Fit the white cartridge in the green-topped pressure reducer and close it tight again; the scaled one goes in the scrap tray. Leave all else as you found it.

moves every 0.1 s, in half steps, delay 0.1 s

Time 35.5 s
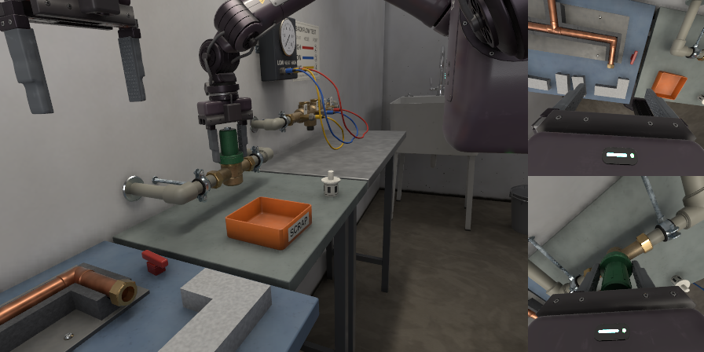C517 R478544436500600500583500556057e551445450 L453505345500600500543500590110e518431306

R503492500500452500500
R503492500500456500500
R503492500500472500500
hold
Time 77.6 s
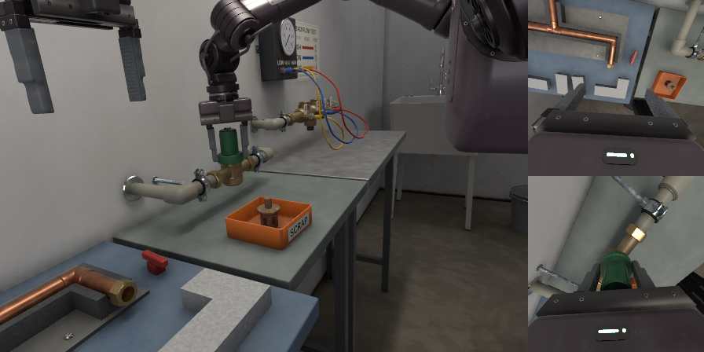C517 R478544435501600500600499508057e550449453 L453505345500600500543500590110e518431306

R503502500500606503500
R503502500501606501500
R503502500501606501500
R503502500501606501500
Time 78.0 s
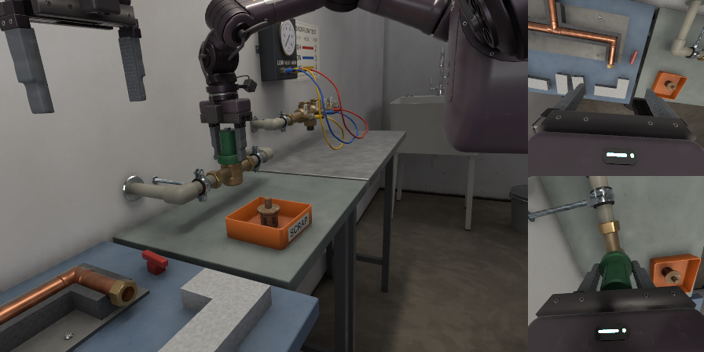C517 R478544435501600500575499434057e548454457 L453505345500600500543500590110e518431306

R503502500501606501500e494514503
R503502500501606501500e497502497
R503502500503606503500e497502494
R503502500503606503500e496502493
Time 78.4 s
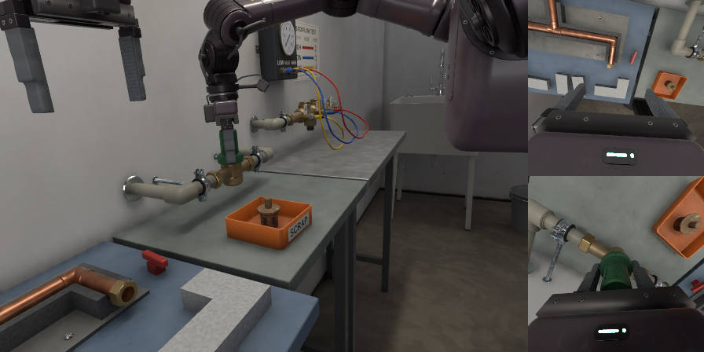C517 R478544436501600499505499400057e547457459 L453505345500600500543500590110e518430305

R503502500503606500500e496506493
R503502500503606500500e493508493
R503502500503606500500e494506492
R503502500503606500500e494502489
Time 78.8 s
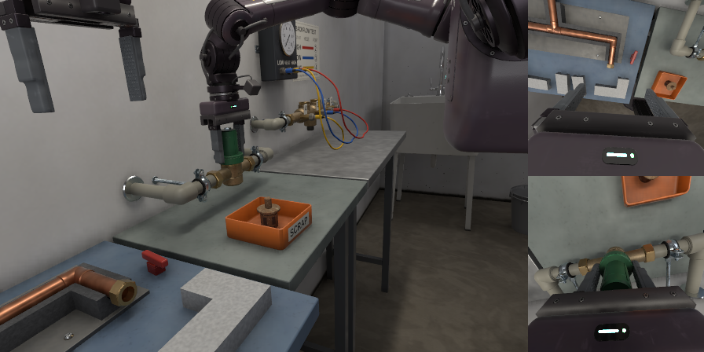C517 R478544436500600499431499427057e548457459 L453505345500600500543500590110e518431306

R503502500501606499500e494502489
R503502500501606499500e493506490
R503502500501604499500e493506490
R503502500500606500500e494504492
